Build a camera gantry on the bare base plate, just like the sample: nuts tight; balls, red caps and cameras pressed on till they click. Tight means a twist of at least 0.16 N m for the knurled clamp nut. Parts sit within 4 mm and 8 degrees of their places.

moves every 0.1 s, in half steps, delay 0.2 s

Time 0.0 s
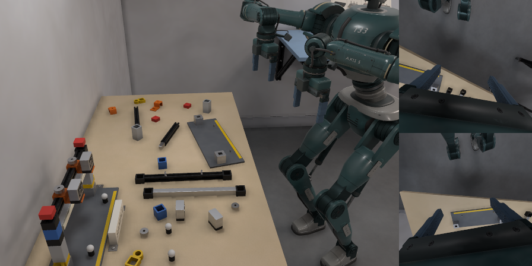C530 R559626572501600500536500407110e553580647 L582630499500600500535500406110e643585456

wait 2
L496500499499500502500
L491502498495498504500
L486502499491498506500
L478502499486498509500
L472500497483498513500e484486508
L467500498483496517500e483482510
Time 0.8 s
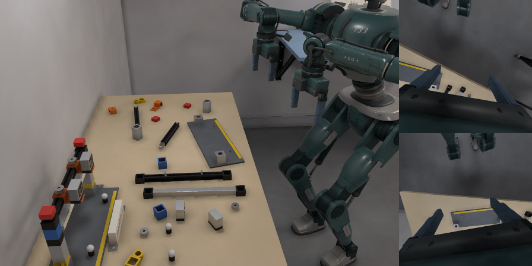C530 R559626572501600500536500407110e553580647 L580631498497600495536496407110e641584456

L461496499479496522500e478482513
L453492500477498525500e474482515
L444488501476498529500e473480517
L439482505477500535500e474478518
L433474510477502541500e477474518
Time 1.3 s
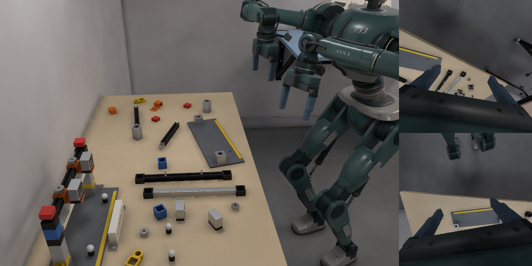C530 R559626572501600500536500407110e553580647 L568629498476593474541485410110e634579460

L425466514481506546500e477474521
L417458521484512548500e477478521
L411448529488518553500e483480517
L409438539493528557500e492480511
L412430549498536556500e501482506
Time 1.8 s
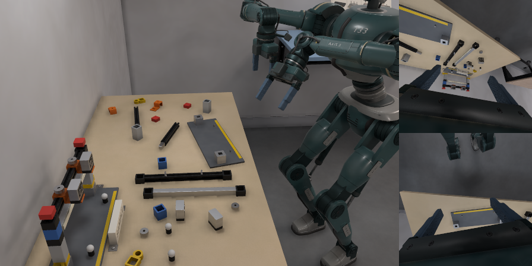C530 R559626572501600500536500407110e553580647 L546619503438570463540488409110e628573465

L420426551501542553500e507486500
L435426551500546547500e513494492
L452428549497550540500e518498489
L467434548495552536500e522500487
L482442549492552531500e524500485
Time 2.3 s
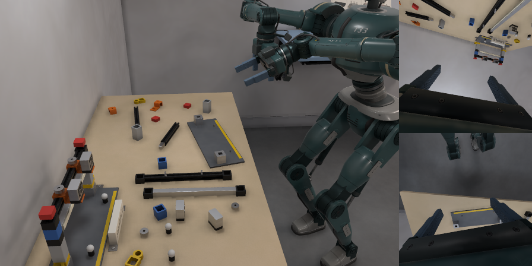C530 R559626572501600500536500407110e553580647 L527601516406533495505498400110e629569466

L495450546487552528500e524502485
L509462544483554523500e524506485
L522478541479554519500e524508485
L533492537475554514500e522506487
L542510531471552509500e522506487
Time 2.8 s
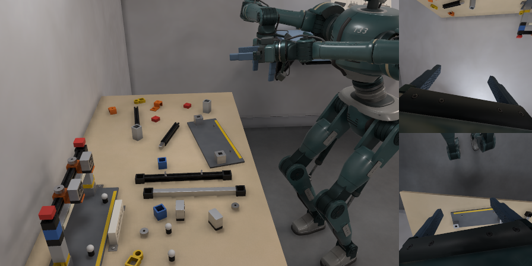C530 R559626572501600500536500407110e553580647 L527589529409513540459482411110e635570462

L551526522468550506500e521504488
L556540512466548502500e520504490
L557554500462546494500e520504490
L560562490460544490500e516504492
L561566478457540488500e515502494
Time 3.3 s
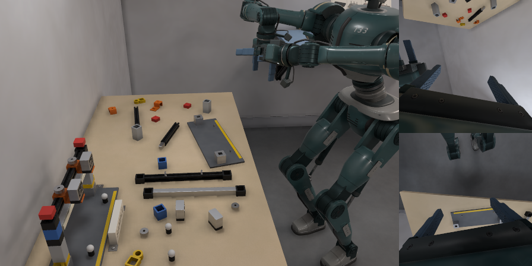C530 R559626572501600500536500407110e553580647 L541597534435528571425458448110e641571459

L560568470456536485500e510500497
L555566463456534482500e503498500
L549562454454532481500e496496502
L541556448451528482500e491494506
L533548445451524482500e487494508
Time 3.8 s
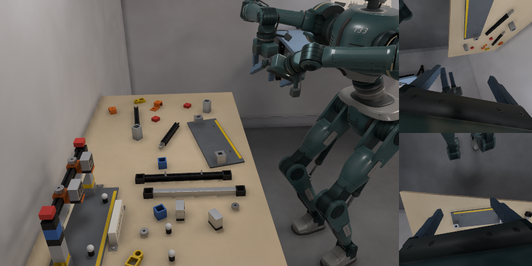C530 R559626572501600500536500407110e553580647 L556615525466564569409458494110e643571458

L526536445453520483500e480492510
L519526444455516484500e479490512
L510518446456512485500e475492514
L505508449458508486500e474492515
L502500454461506489500e474492515
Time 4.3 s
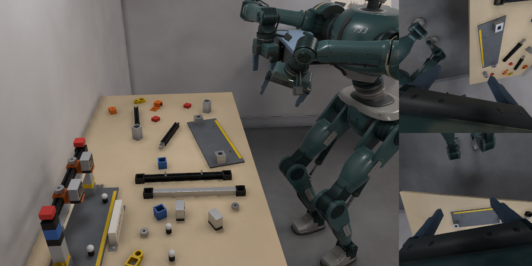C530 R559626572501600500536500407110e553580647 L563624509488591539406477525110e639569461

L499496457466504489500e476492515
L497494463469504492500e478494513
L498492469475502494500e482496511
L496490475479500495500e484496511
L497492480484500495500e488498509
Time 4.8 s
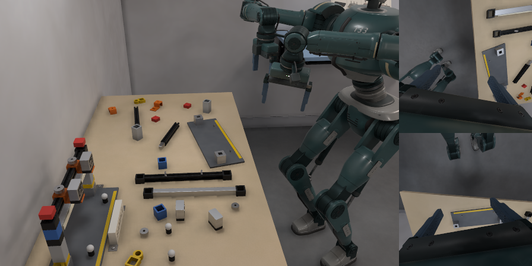C530 R559626572501600500536500407110e553580647 L563623498498600509406495533110e633568464

L498494486490500497500e494498505
L500496493494500498500e496500502
L500498497e499498502
hold
hold
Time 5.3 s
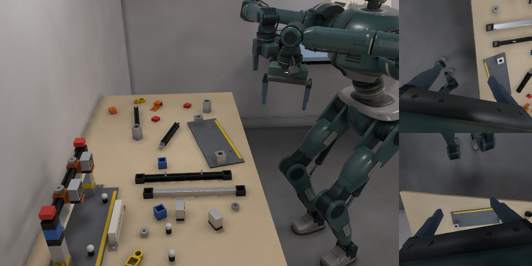C530 R559626572501600500536500407110e553580647 L562621494500600500406500533110e631567465

hold
R490500507500510500500
R475498517500522500500
R456496529500538500500
R439496539500554500500
R424496548501566498500
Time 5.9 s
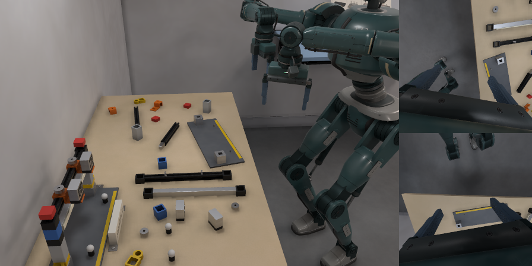C530 R555626575501600500525500403110e553580650 L562621494500600500406500533110e631567466

R417494555501574498500
R414494556500576500500
R414494556502576501500
R413494557502576501500e509490522
R413494557500576500500
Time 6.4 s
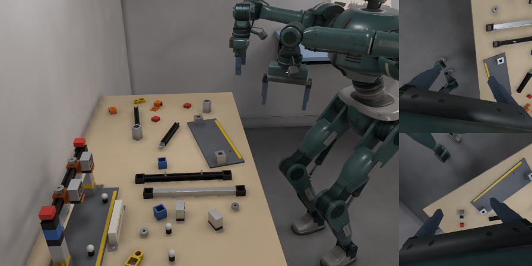C530 R534624588502600500461501408110e556581659 L562621494500600500406500533110e631567466

R414494556500576500500
R415496554502576501500
R422496552502570501500
R432496544502560501500
R450496530499544502500
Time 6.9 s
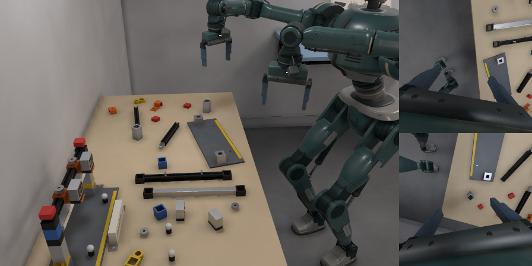C530 R510623603502600500410502456110e556580660 L562621494500600500406500533110e631567466

R467498518499528502500
R483498510502514501500
R495500504502504501500
hold
hold
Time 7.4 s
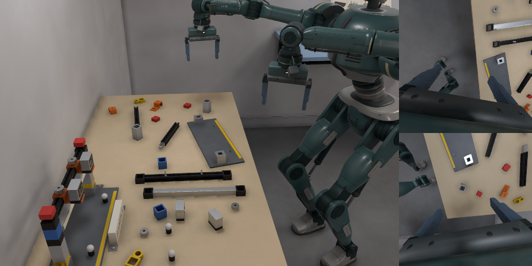C530 R500622610502600499401502485110e556579658 L562621494500600500406500533110e631567466

B503499500
B510496501
B521491502
B532487503
B542483504
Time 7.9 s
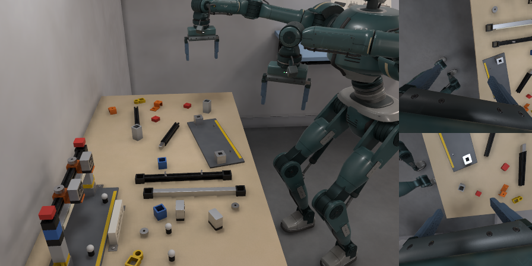C530 R498622609501600499401501485110e551580658 L560621494500600500406500533110e627567466

R498502499 B550480505
B556478505
B560476505
B561475505
B560476505
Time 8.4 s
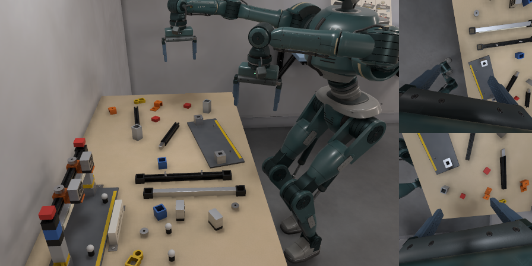C530 R470622607502600499401501483110e520580656 L533621493500600500405500531110e599567465

B557478505
B551480505
B544482505
B536485503
B526489502
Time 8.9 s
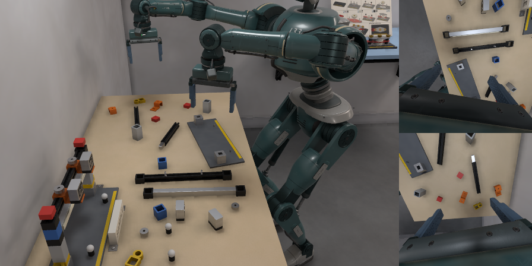C530 R436622603502600499402502481110e487580654 L502622491501600500404500529110e570567464

B515494501
hold
hold
hold
hold
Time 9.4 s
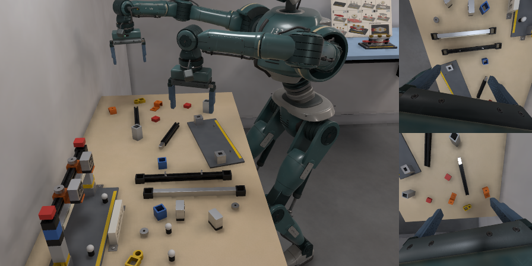C530 R426622602502600499402502481110e479580653 L492621490501600500404500529110e562567464

hold
hold
hold
L496508512
L490518527497500500460
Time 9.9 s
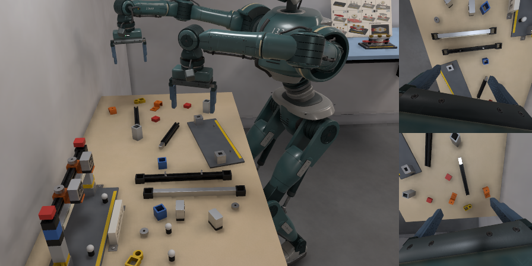C530 R426622602502600499402502481110e479580653 L492621490500600500404500529110e562567464

L481534553494500501460
L474548573492500501460
L467558588490500503460
L465562598490500503460
L464564603489500504461
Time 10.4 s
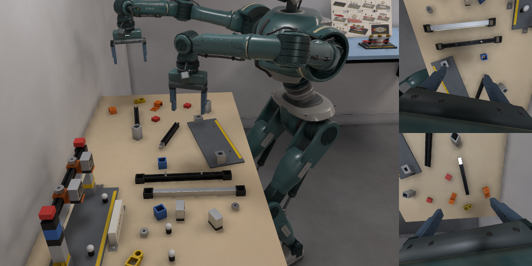C530 R426622602502600499402502481110e479580653 L487631505499600494404501529077e551569471

L464566603489500504500
L464566603490502503500
L464566603490502503500
L462566601489500504500
L463566600489500504500
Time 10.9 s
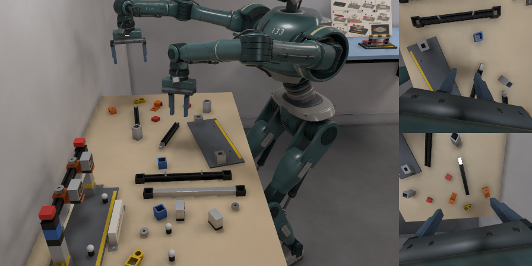C530 R426622602502600499402502481110e479579653 L477649533497599484404502529038e532576492

L465564594492500504500
L469562582492500504500
L476558557493500502500
L483548533496502502500
L490534510
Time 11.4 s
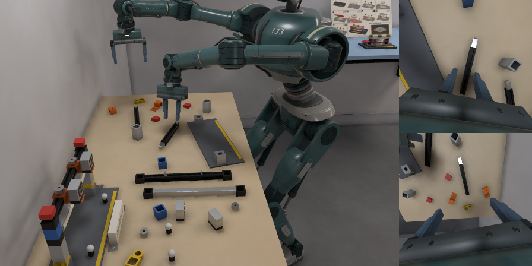C530 R426622602502600499402502481110e479580653 L468666556494597476404502529038e521588519

L494522501
hold
hold
L500500497
hold
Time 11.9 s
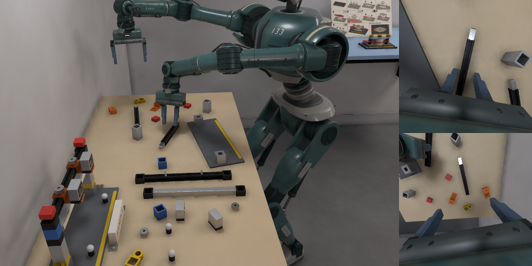C530 R426622602502600499402502481110e479580653 L467672557494597475405501530038e521592522

hold
hold
L501508498
L500516493499498502500
L500526490
L498534489499500502500
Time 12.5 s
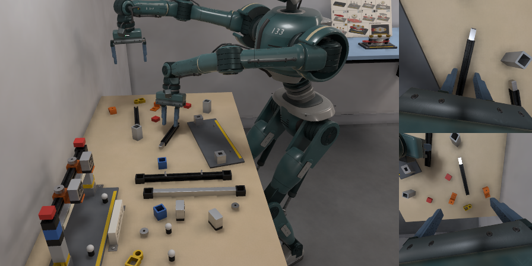C530 R426622602502600499402502481110e479580653 L467673557493597475405501530038e521593522

L498536489
L499530492
L499522494
L500514497
hold
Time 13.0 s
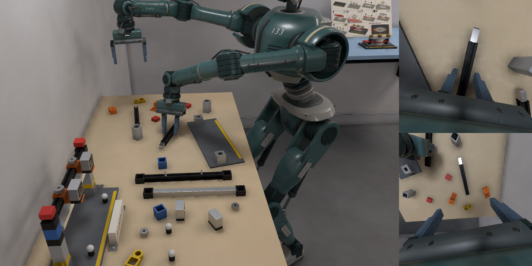C530 R426622602502600499402502481110e479580653 L467682554493596475404500529038e521598522

hold
L500500500500500500462
hold
hold
hold
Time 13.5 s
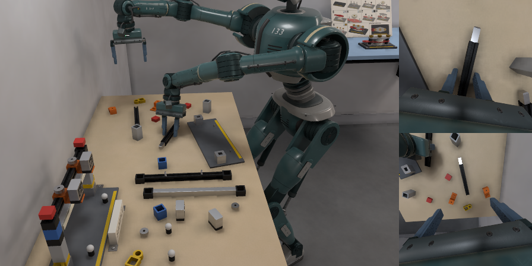C530 R426622602502600499402502481110e479580653 L467682554492596475404500529027e521598522

hold
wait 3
L500492500
L501482498
L512466494507496498500e501466476
L526452489516494495500e505456446
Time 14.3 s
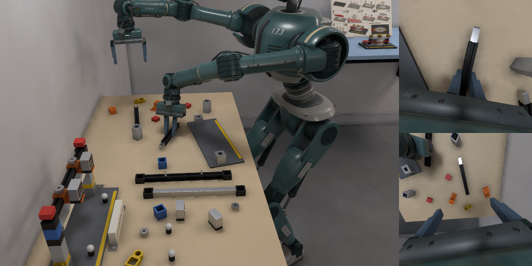C530 R426622602502600499402502481110e479580653 L467681554492596475404500530019e521597521

L547442483529488491500
L568438476543484489500
L585434469554480488500
L593430465561478488500
L593430462564478490500
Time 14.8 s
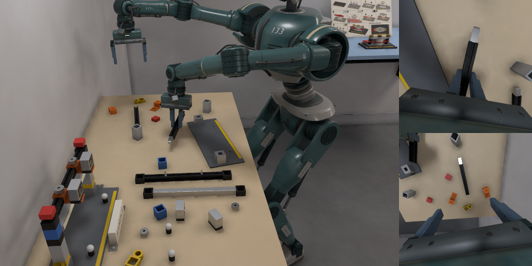C530 R426622602502600499402502481110e479579654 L479667549500600499402500520019e529587494

L588434458565478493500
L578442446568476496500
L566450432571476498500
L556458417572476504500
L548464408570476507500
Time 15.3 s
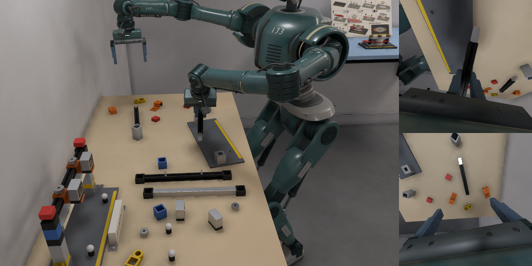C530 R426622602502600499402502481110e479579654 L502650537499583556400500498019e565595458

L540472405566478509500
L534480411560480510500
L526494432546482509500
L516506455531488508500
L509512477516494505500
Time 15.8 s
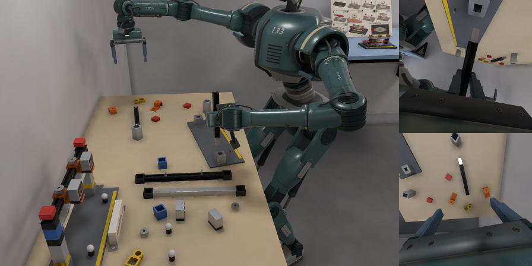C530 R426622602502600499402502481110e479579654 L513642514479536591403501477019e597605452

L503514492
L500510500
hold
hold
hold
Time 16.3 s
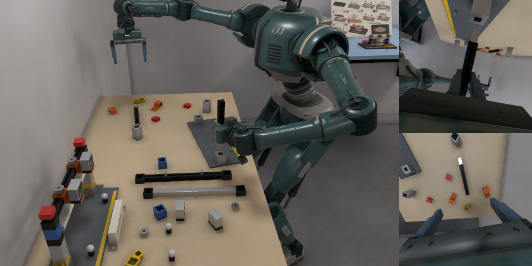C530 R426622602502600499402502481110e479579654 L515645510474526593404500473019e599607452

hold
L500502500
L500506500
L500508500
L502508501500502500500
L502508501
L500510500
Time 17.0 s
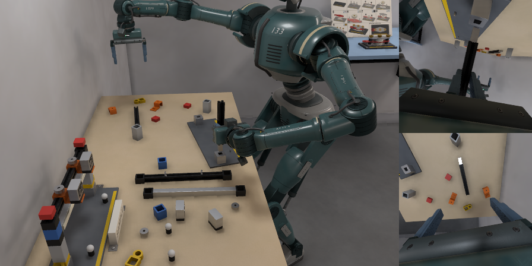C530 R426622602502600499402502481110e479579654 L515646510475526593404500473019e599607452

L500510500
L500510500
L500510500
L500510500
L502510501
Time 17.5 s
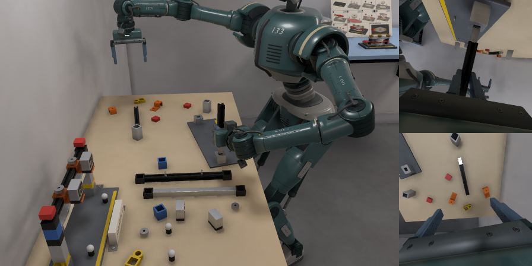C530 R426622602502600499402502481110e479579654 L515649510475526593403500474019e598609452

L502512501
L500512500
L500510500
L500510500
L500510500
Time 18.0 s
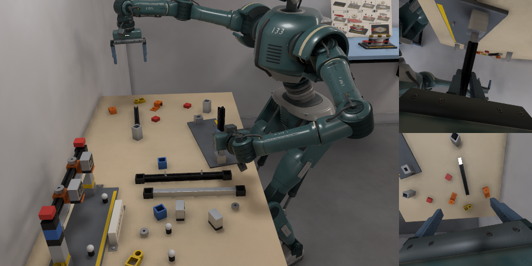C530 R426622602502600499402502481110e479579654 L515652510475526593403500474019e598610453

L500510500
L500510500
L500510500
L500510500
L500512500
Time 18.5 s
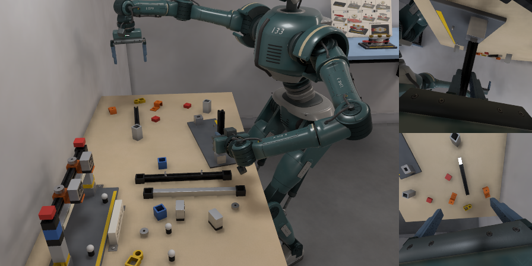C530 R426622602502600499402502481110e479579654 L515655510475526593403500474019e597611453

L500512500
L500500500
hold
hold
hold
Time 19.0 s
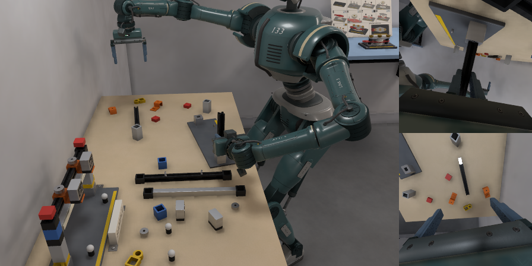C530 R426622602502600499402502481110e479579654 L515656510475526593403500474019e597611453

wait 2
R500502500 L502500501500500500515
R500516503493500500500
R498536509482500497460 L500500500
R496566515468500493460
R494592518454500491460
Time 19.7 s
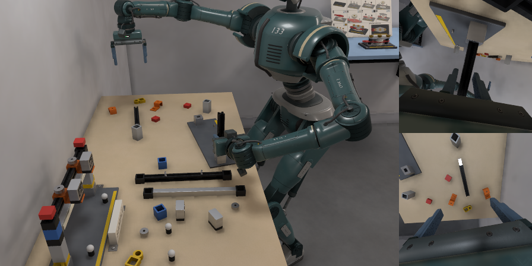C530 R426626603503600493402501481109e479582657 L515656510475526593403500474034e597611453

R493612522446502490460
R494618525443502490460
R494618525443502490460
R495610521446502492465
R497592508459500495500 L503498492
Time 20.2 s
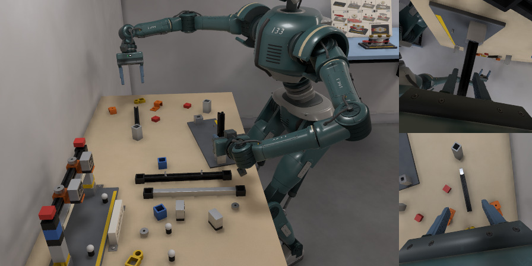C530 R424654609511585448402501481064e485601670 L515656510475526593403500474034e597611453

R501570496472500497500 L505496484
R501542488486500499500 L508492469
R503522490496500499500 L511488456
R502508491 L513482442
L512478437
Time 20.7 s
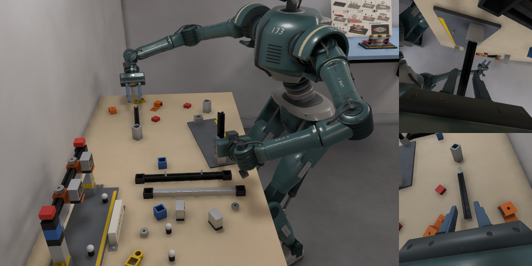C530 R424670608513570430402500482038e486613667 L517654504475526593403500474034e599610453

L506474438
L500474446
L497478460
L496484475501500498500
L497492488
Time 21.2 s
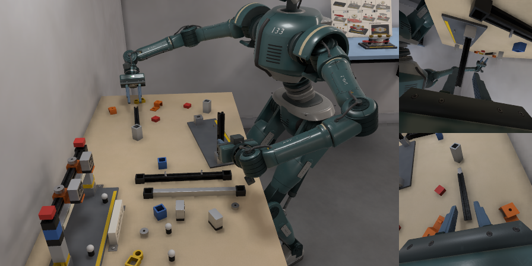C530 R424671608513570430402500482038e486613667 L518648489475526593403500474034e600607452

hold
hold
hold
R503508492
R506518485
R509528474
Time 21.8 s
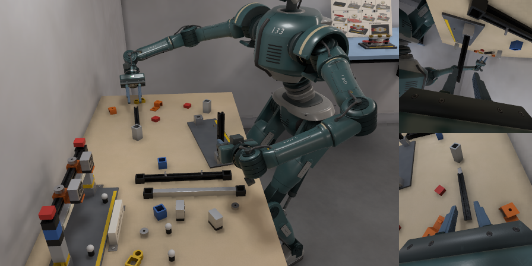C530 R424671607513570430402500482038e486613667 L517647487475526593403501474034e599607452

R509534467
R509534467
R506528472501502498500
R503520482
R503512490500500500500
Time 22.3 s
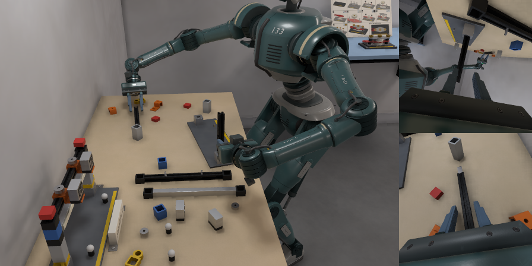C530 R426679600513570430402501482038e486616664 L517647487475526593403501474034e599607452

R501506496
hold
hold
R500500500500500500462
hold
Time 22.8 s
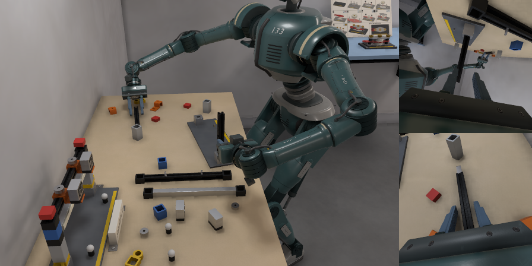C530 R427681598513570430402501482038e486618662 L517647487475526593403501474034e599607452

hold
hold
hold
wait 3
R501490498
R501480498502500501500
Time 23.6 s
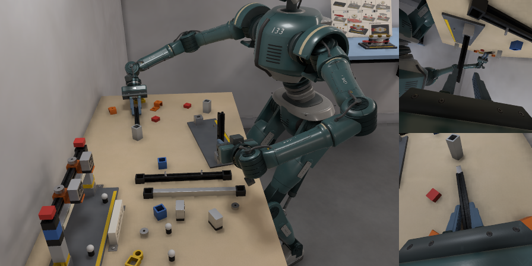C530 R427681598513570430402501482019e486618662 L517647487475526593403501474034e599607452

R508464496507506500500e505470531
R519450494516516502500e509454552
R533440489528526503500e513436560
R548440486537534500500e510426547
R557444483540538497500e503430527 L500500500
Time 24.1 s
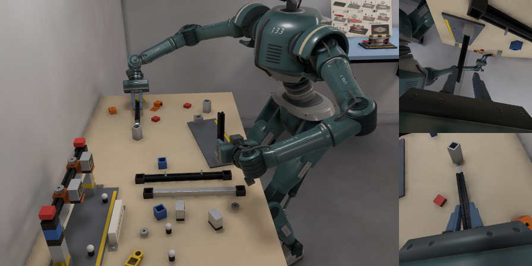C530 R431671597505579439400501493019e488608672 L517647487475526593403501474034e599607452

R562448484542540494500
R567454483546544489500
R573454482551548485500
R580456479551552481500
R585460479551554475500
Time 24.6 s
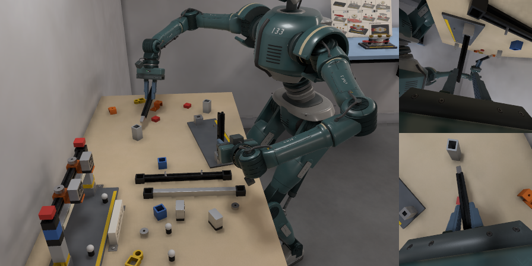C530 R448657593494597477405502532019e485593671 L517647488475526593403501474034e600607452

R591464478550554470500
R593462475547552463500e471464404
R596456471544552458500
R597450470539552454500
R595450469533552452500
